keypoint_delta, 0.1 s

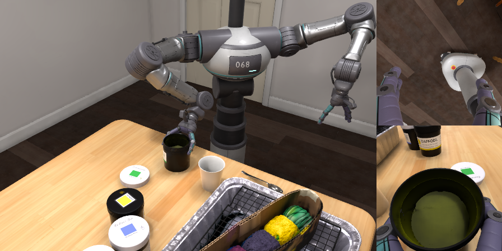R -34 598 825, -43 48 -76, -87 0 49, 72, tips 0 -43 96, 8 40 97, -8 40 97. L 473 578 950, 0 100 0, -98 0 -18, 83, tips 0 50 96, 8 -49 97, -8 -49 97. Camera 660, 0 53 85, 100 0 0

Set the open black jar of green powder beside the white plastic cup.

R500500500462500521538501478t500523501i500480500m500480500 L500500500
